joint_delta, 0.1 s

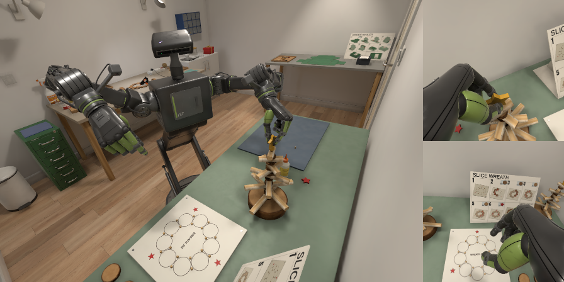R joints -20 130 29 87 139 -52 21, 521 -299 378, 1 43 -90, 100 0 1, 18, tips 15 23 124, 15 70 125, 6 43 75, -10 40 66, -21 39 60. L joints 98 28 -73 85 61 -82 85, 622 80 303, 18 -38 -91, -93 -38 -3, 0, tips 16 -38 124, 17 -56 125, 7 -45 63, -10 -43 56, -22 -42 51. Torso joints 319. Base. Camera 1014 -321 671, -76 36 -55, 48 87 -9

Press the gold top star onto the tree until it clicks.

R498501501499500500500499t500500500i500500500r500500500l500500500 L489503497507492506506500t501489496i501509497m500500500r500501500l500500500 B500500500
